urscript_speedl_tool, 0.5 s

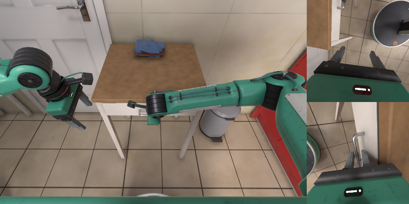R -8 585 407, -10 90 43, 0 -44 90, 23. L -228 411 287, 18 98 9, 0 9 -100, 80. Base. Head 0 50. Camera 1307, 0 77 64, 100 0 0

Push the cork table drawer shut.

speedl(in_tool([-0.003, 0.000, -0.001, 0.00, 0.00, 0.00]), a=5) # right
rq_move(202) # right
speedl(in_tool([0.000, 0.000, 0.000, 0.00, 0.00, 0.00]), a=5) # left
rq_move(69) # left
set_base([0.000, 0.000, 0.000])
set_head([0.00, 0.00])
